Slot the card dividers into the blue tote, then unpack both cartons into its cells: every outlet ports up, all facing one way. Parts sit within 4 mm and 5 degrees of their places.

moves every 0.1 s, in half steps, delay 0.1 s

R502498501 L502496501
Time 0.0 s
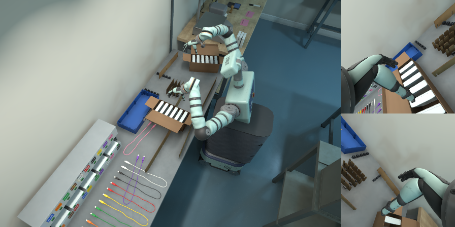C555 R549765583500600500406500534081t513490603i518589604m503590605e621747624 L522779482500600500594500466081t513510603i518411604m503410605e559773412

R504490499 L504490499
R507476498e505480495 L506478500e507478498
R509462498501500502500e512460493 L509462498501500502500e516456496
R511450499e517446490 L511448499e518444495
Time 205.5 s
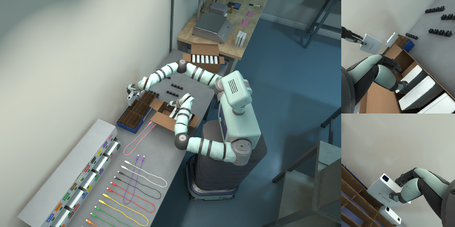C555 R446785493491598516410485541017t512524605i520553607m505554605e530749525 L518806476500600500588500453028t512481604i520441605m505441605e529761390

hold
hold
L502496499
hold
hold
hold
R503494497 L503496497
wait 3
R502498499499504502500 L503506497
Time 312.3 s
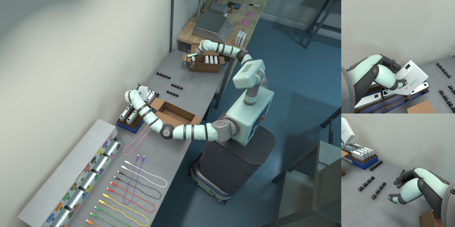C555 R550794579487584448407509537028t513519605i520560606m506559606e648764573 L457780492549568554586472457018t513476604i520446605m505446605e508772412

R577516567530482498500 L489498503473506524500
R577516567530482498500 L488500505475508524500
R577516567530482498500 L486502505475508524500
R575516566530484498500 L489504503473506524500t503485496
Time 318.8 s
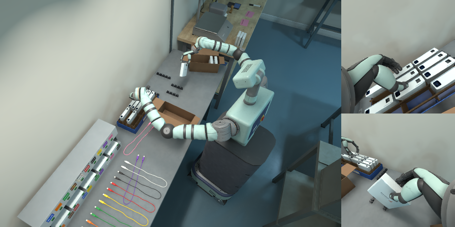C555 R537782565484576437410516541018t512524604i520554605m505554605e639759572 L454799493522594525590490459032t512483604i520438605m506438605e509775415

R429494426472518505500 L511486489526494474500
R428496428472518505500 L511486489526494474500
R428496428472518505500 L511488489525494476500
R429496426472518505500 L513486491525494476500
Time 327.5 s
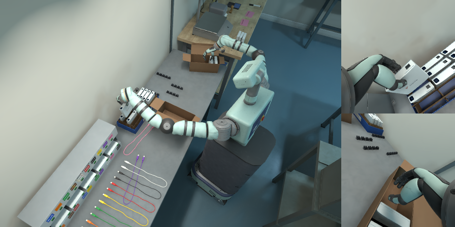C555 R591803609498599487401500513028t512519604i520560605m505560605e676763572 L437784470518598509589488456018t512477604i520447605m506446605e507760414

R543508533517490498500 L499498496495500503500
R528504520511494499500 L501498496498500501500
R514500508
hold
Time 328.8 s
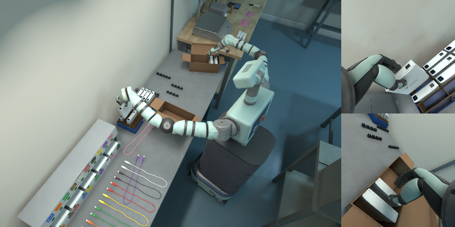C555 R601806618500600500400500506028t512519604i520560605m505560605e680763571 L436784469514599504589489456018t512477604i520447605m506446605e508760415

L503496497
hold
R502498499 L503498497
R502506499 L502504499502500499500
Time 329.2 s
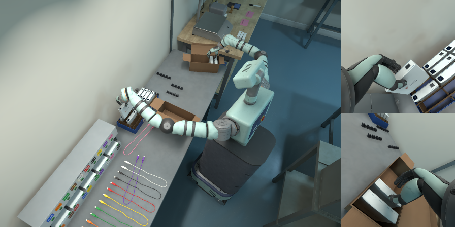C555 R601806618500600500400500506028t512519604i520560605m505560605e680763571 L436784469514599504589489456018t512477604i520447605m506446605e508760414

R501514496 L502510501504500499500
R499518498 L502518501
R501520498 L505524497
R501520498499500498500 L507530498
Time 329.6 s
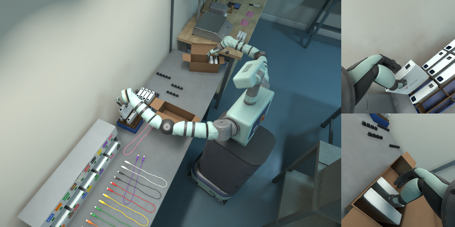C555 R601810618500600500400500506028t512519604i520560605m505560605e680765571 L436788469514599506589490455018t512477604i520447605m506446605e508762414

R499514498499500496500t500502500i500497500m500498500 L507530498
R499510498501500496500t500505500i500495500m500495500 L506526500
R499510498501500496500i500495500 L504522499
Rt500504500i500495500m500495500 L499516498
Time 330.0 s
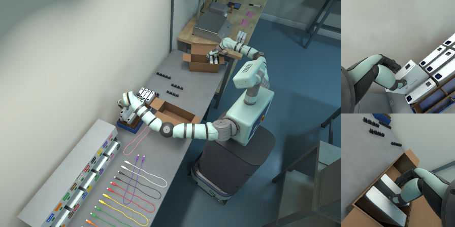C555 R601814618502600500400502506023t513521604i520556605m505557605e679766571 L437795470514599506589490455018t512477604i520447605m506446605e508766412

R501498498t500499500i500494500m500495500 L493514496
Rt500501500i500499500m501500500 L498512493503498503500
Rt501507498i500498499m500499499 L507508491504498509500
Rt501515496i499497498m500498498 L513508497498500514500
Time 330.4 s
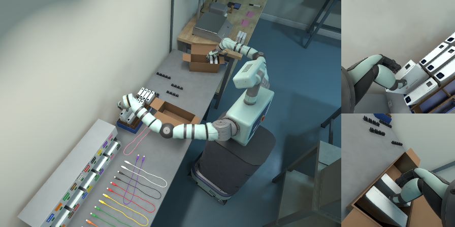C555 R600814618503600500400503506021t513520605i520553606m505554605e678767571 L436799469512599507589492456018t512477604i520447605m506446605e508768411

Rt501517495i499494497m499494497 L519508505494500515500t502486496i498509497m499507498
Rt501514496i499493498 L515504504495500509500
Ri499492498m500492498 L506500500497500503500
L502498499
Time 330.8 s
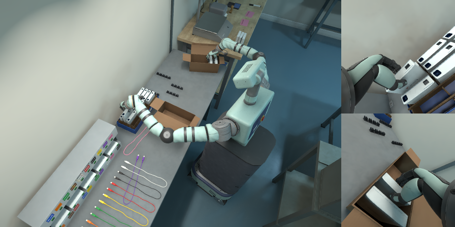C555 R600814618503600500400503506018t513524604i520554605m505555605e678767571 L438800470504600505590498456018t513477604i520447605m505446606e508772405

Ri499492498m500493498
hold
hold
R501484498 L504506499498502501500
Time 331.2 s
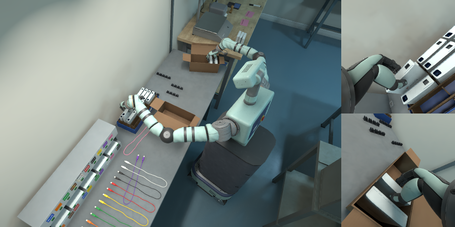C555 R600814618503600500400503506018t513524604i520554605m505554605e678767571 L438801470504600504590498456018t513477604i520447605m505447606e508772406

R501468498e493482504 L506518502497502503500
R501444498 L506526502496504505500
R503424497 L506530502494504507500
R503412497 L504524499
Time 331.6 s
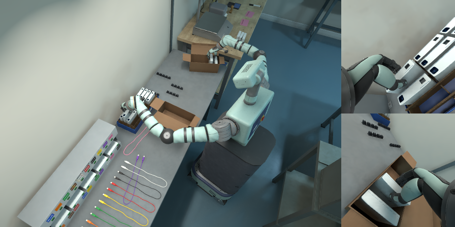C555 R600806618503600500400503506018t513524604i520554605m505554605e678763572 L439806471501600501589500454018t513477604i520447605m505447606e509774405

R501408496 L502516499t501489497i499506498m500505498
R497416495498500499500 L502508499t500496499i500502499m500502499
R491430489496502501500 Lt500501500i500499500m500499500
R473454476491506502500 Lt500501500i500499500m500499500
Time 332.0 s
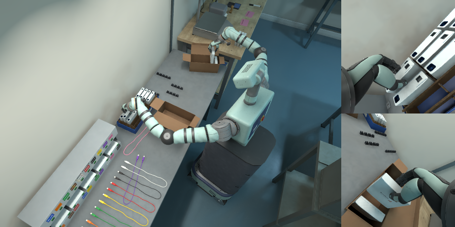C555 R600788617503600499400503506018t513524604i520554605m505554605e677756572 L439809471500600500589500454019t513477604i520446605m505446606e509776405

R457476461485508502500 Lt500502500i500498500m500498500
R440488446479512500500 Lt500503500i500498500m500498500
R428492437475516501500 L501496498t500507500i500494500m500493499
R425494432474516503500 L501486496t500507500i500493500m500493499
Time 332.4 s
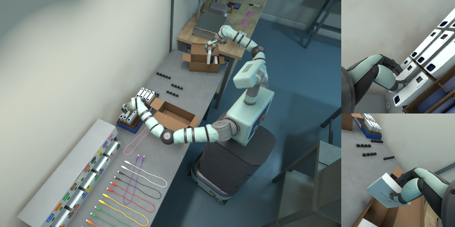C555 R589783608502599486401504514018t513524604i520554605m505554605e672755573 L439809471500600500589500454023t513479604i520444605m505444606e509776405

R425494432474516503500 L503474497i500495500m500495500
R425492432472516503500 L504466499505500497500t500501500i500498500
R425494432472516505500 L508464500508498494500t500499500
R427496432474516505500e454504502 L512472501512496487500m500501500
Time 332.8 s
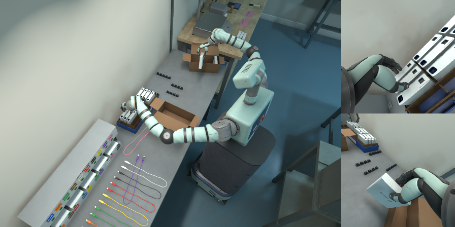C555 R572782592498594466403507525018t513524604i520554605m505554605e663756574 L439804471502600502589499454034t512485604i520438605m505437606e509775405

R427494432474516503500 L513480504517496482500
R425494432472516503500 L515484504522496479500
R425496432472516503500 L517486505525494476500
R425496432474516503500 L519486505525494476500
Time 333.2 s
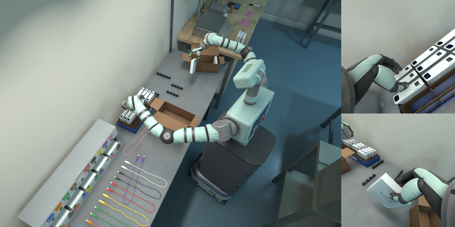C555 R555782577491585448407511535018t513524604i520554605m505554605e653757574 L443800473515598516590493457033t513484604i520438605m505438606e509773405

R427496432474516503500 L519486505525494476500
R427494432474516505500 L519486505525494476500
R427496432474516505500 L521486506526494474500
R428496430472516503500 L521486506526494474500
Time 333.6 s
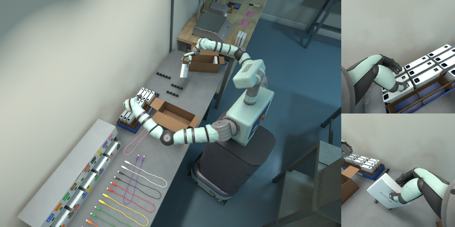C555 R538781561482573434411517543018t513524604i520554605m505554605e641759572 L447798475531588535590485459033t513484604i520438605m505438606e509774403

R428496430472518503500 L519486505525494476500
R427496432474518503500 L521488506525494476500
R427496432474516505500e440506475 L521488508525494476500
R430496431474516505500 L521488508525494476500
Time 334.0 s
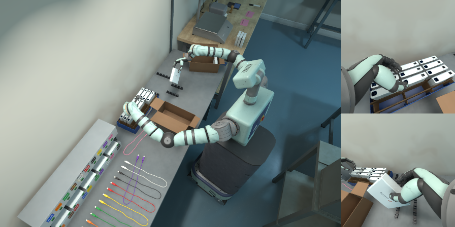C555 R521781546473558423417526549018t513524604i520554605m505554605e629761568 L451795477544572553588476459033t513484604i520438605m505438606e510777401

R429496433474518503500 L521486508525494476500
R427496432472518503500 L523486506525494476500
R427496432472518503500 L523488506525494476500
R430496431474516503500 L521488508525494476500
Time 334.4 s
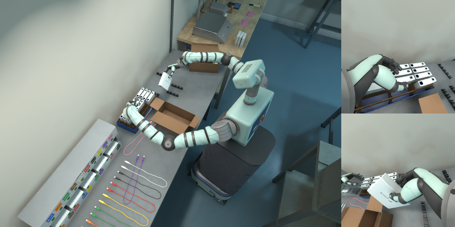C555 R504780530462540417423535553018t513524604i520554605m505554605e615762561 L456792479553552567585468458033t513484604i520438605m505438606e511781398

R429496433474516503500 L523488508526496474500
R436498439476516504500 L525488509526496474500
R446496448480514505500 L524488511525494476500
R463496463485512502500 L524488511525494476500
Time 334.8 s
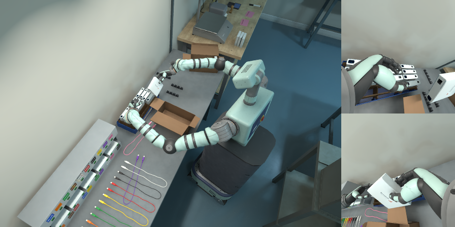C555 R490780517453526415427543553018t513524604i520554605m505554605e602764550 L459790481557530576580461455033t513484604i520438605m505438606e513787396

R477496477491508502500 L524488511525494476500
R492496490495504503500 L524488511525494476500
L525488509525494476500
L523490508522494479500
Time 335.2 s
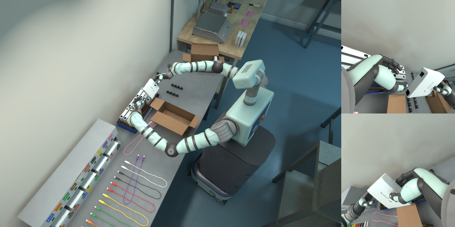C555 R483779511448518416430547554018t513524604i520554605m505554605e597765543 L464787484556501583574456450033t513484604i520438605m505438606e516794395

L521490508519496483500
R504496499 L515492506514498485500
L510494503509498490500
L508494502
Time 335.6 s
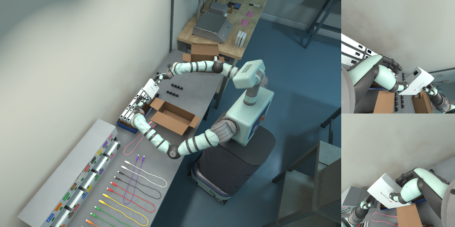C555 R483779511448518417430547554018t513524604i520554605m505554605e597765543 L467785486553483583570453446033t513484604i520438605m505438606e520800394

hold
hold
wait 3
R506496502 L504496501
R508496502 L503496503
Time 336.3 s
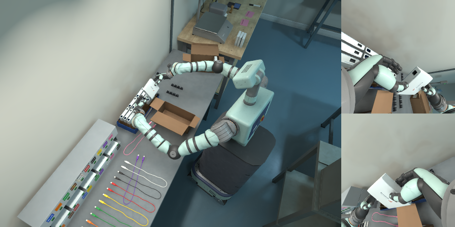C555 R483779511448518417430547554018t513524604i520554605m505554605e597765543 L467785486552482583570453446033t513484604i520438605m505438606e520801394

hold
hold
hold
L513496506502498501500
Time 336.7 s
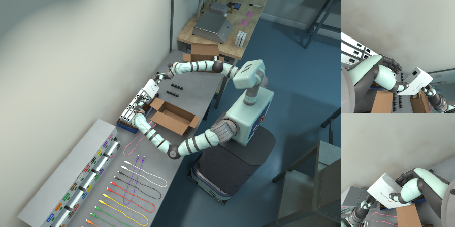C555 R484779512448518417430547554018t513524604i520554605m505554605e597765544 L467785486552482583570453446033t513484604i520438605m505438606e520801394

L523496515502496499500
L527494524502494499500e504506499
L527492528502496499500t500498501i500503500m500503500
L524490527t500496501i500505500m500505500
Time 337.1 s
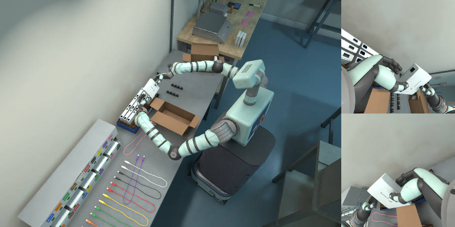C555 R484779512448518417430547554018t513524604i520554605m505554605e597765544 L471784490549480585571453448033t513484604i520438605m505438606e521802393

R504496499 L519492522t500496500i500505500m500505500
L511492511t500495500i500505500m500506500
Lt500494500i500505500m500506500
Li500505500m500506500
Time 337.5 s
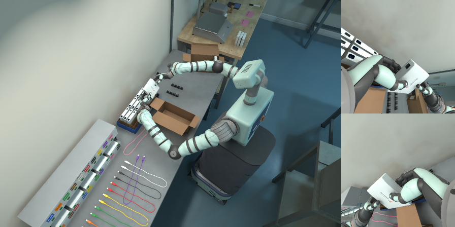C555 R484779512448518417430547554018t513524604i520554605m505554605e597765544 L474784494549479585571453447022t513479605i520444605m505444606e521802394

Lt500500499i500506500m500500499
Lt500495498i500502499m500503498
Lt501489497i499503499m500505498
Rt500510498i499494499m500495498 Lt502483495i499505497m500508497
